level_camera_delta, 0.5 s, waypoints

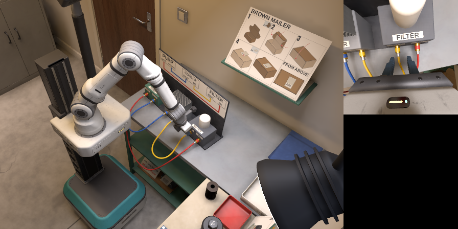R 106 1275 1015, 26 94 21, 62 0 -79, 34. Base. Camera 1374, 2 75 67, 100 -2 0

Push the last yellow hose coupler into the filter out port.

R496428422515516478546 B499500500
